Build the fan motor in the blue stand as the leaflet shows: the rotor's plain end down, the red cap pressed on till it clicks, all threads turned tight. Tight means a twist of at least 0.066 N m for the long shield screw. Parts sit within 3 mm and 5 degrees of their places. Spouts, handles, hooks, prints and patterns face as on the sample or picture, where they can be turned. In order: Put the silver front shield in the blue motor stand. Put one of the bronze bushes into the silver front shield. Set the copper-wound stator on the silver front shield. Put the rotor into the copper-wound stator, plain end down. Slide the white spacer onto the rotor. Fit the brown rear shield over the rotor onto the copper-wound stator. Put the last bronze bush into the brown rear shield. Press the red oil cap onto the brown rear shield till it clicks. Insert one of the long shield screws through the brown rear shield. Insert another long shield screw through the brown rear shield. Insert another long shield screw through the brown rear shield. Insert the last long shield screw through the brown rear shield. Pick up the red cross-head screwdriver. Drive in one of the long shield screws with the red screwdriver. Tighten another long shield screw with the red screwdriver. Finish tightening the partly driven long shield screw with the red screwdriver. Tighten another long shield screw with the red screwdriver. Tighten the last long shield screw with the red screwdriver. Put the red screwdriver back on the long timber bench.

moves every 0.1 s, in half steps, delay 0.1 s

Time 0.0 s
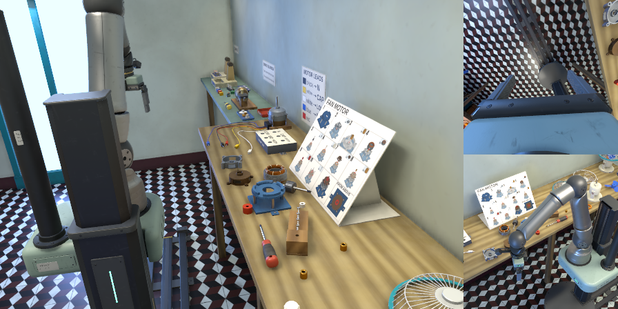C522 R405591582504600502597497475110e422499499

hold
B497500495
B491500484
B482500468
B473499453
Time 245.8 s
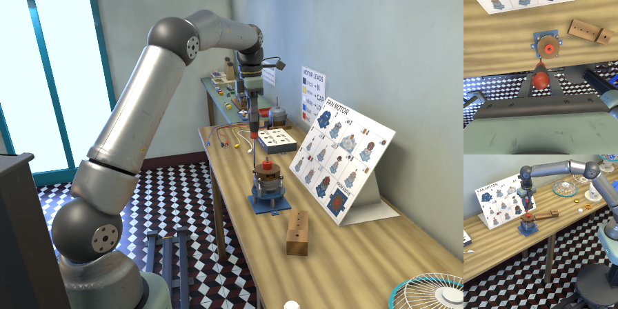C522 R511587521500600500517500401031e470521441

R499500502500500500500
hold
R501504502
R503506503
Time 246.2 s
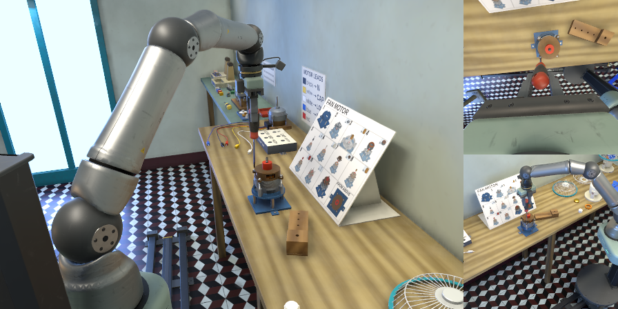C522 R511587521500600500517500401031e471521441

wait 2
R500500500
R500500500
hold
R500504500
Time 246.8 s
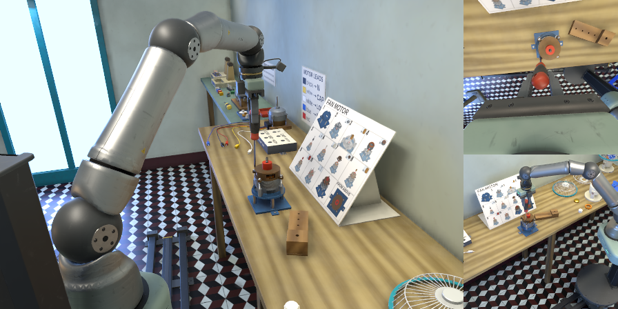C522 R511588522500600500517500401031e471521441

R500510500500510500500
R499508498500550500500
R499502498501590498500
R499502498501606498500
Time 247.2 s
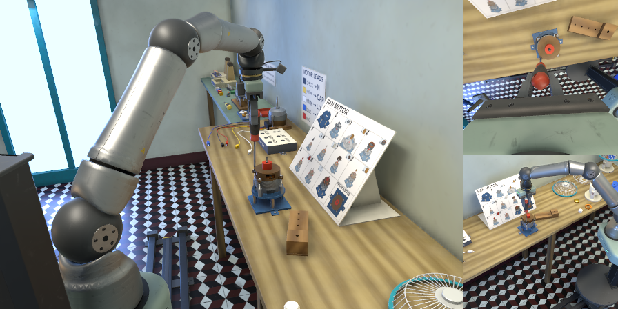C522 R511589521500600500491500400031e469521442

R500502500500608500500
R500502500500610500500
R498502499500610500500
R498502501501608498500
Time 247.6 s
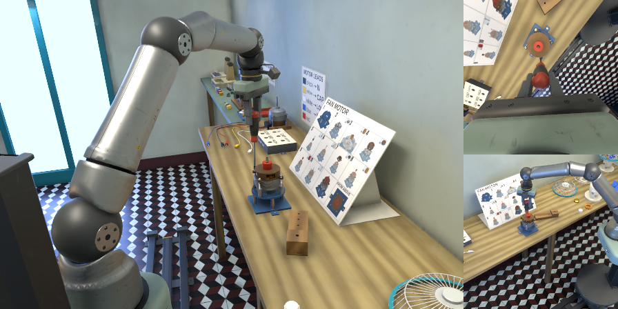C522 R511589521500600500420500440031e465520444

R498502501500610500500
R498502501500610500500
R498502501500610500500
R498502501500610500500
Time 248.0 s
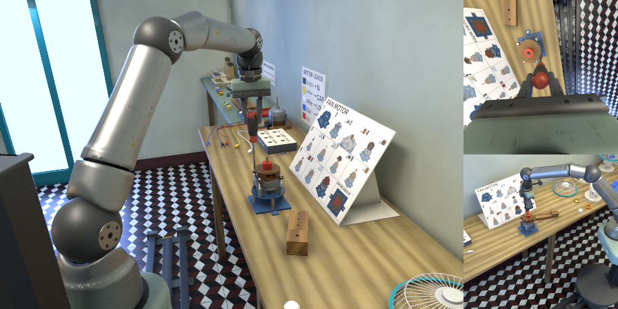C522 R510589521500600500402500518031e461520446

R499502502500610500500
R499502502500608500500
R499502504500608500500
R499502504501610498500e476504518
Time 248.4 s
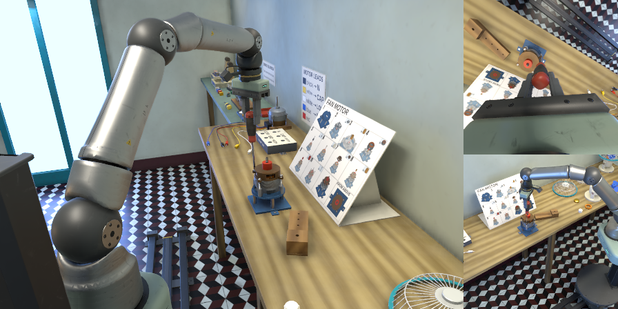C522 R510589521500600500447500585031e457521449

R499502504501610498500
R501502502500610500500
R501502502500610500500
R501502502501608498500
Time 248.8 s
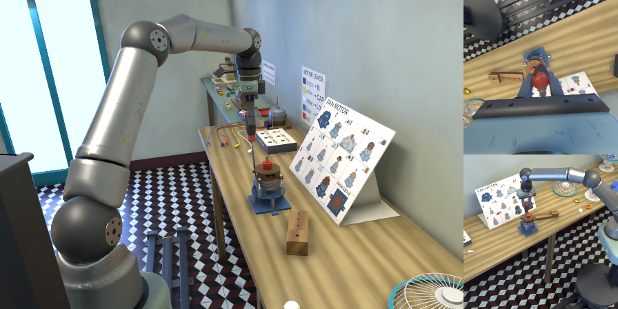C522 R510589522500600500528501596031e453523453

R499502502501610498500
R502502501500610500500
R502502501500598500500
R502496501500546500500
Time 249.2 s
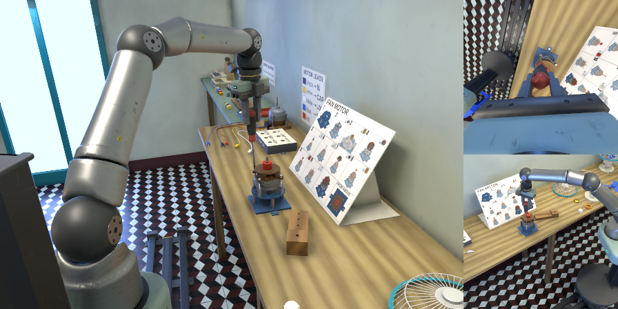C522 R511589522500600500590500544031e450524456

R500492500500486500500
R498490499500436500500
R498494499500406500500
R499498498500394500500
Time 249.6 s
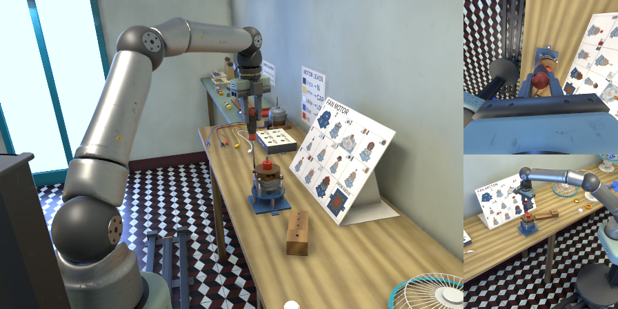C522 R510588522500600500579500561031e451523454

R499498498500392500500
R499498498502390501500
R501500498499390502500
R501498498500390500500
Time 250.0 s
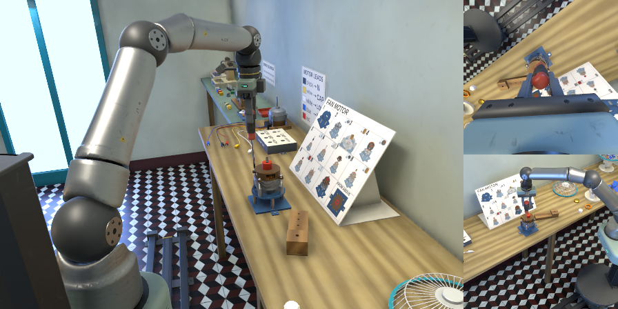C522 R510588522500600500508500600031e455521451

R498496499500390500500
R499498498500392500500
R502500499500392500500
R503498497500390500500
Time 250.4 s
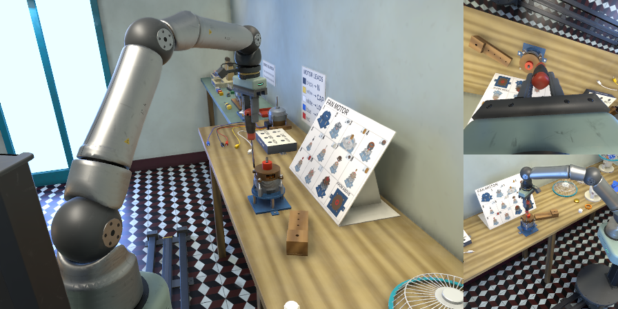C522 R510588522500600500432500573031e459520447

R502498499500390500500
R502498499500390500500
R502498499500390500500
R502498499500390500500
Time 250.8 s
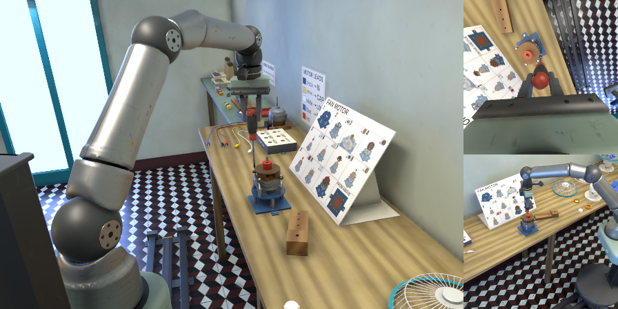C522 R511587521500600500400500498031e463520445

R502498501500392500500
R501498502500392500500
R502498501500390500500e512502495
R502500501500390500500
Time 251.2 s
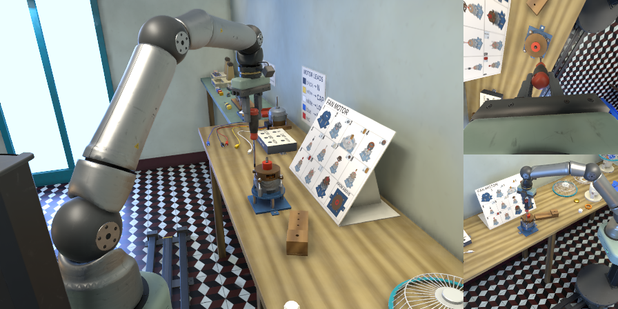C522 R511587521500600500434500425031e466520443

R499500502500390500500
R501498502500390500500
R501498502500398500500
R500500500500438500500
